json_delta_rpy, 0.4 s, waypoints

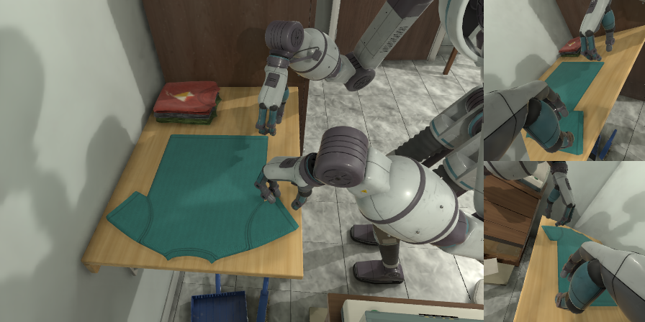R 491 72 859, 0 0 -100, 33 94 0, 36, tips 22 29 153, 30 85 155, 6 86 155. L 440 350 863, 1 1 -100, -90 43 0, 36, tips 22 -29 153, 30 -85 155, 6 -86 154. Base. Camera 423 820 1491, 16 -67 -72, -98 -16 -7

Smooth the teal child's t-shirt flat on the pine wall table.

{"right": {"position": {"x": 18.7, "y": 1.7, "z": -17.9}, "rotation": {"roll": -0.3, "pitch": -0.2, "yaw": -5.4}, "grip": 0.29, "thumb": {"thumb_x": 0.0, "thumb_y": 1.0, "thumb_z": 0.0}, "index": {"index_x": 0.0, "index_y": 1.0, "index_z": 0.0}, "middle": {"middle_x": 0.0, "middle_y": -1.0, "middle_z": 0.0}}, "left": {"position": {"x": -1.2, "y": 8.5, "z": -18.8}, "rotation": {"roll": 0.0, "pitch": 0.1, "yaw": 7.7}, "grip": 0.29, "thumb": {"thumb_x": -0.5, "thumb_y": -2.0, "thumb_z": 0.0}, "index": {"index_x": 0.0, "index_y": -1.0, "index_z": 0.0}, "middle": {"middle_x": 0.0, "middle_y": 1.0, "middle_z": 0.0}}, "base": {"forward": -0.1, "left": -0.2, "turn_left": 0.0}}
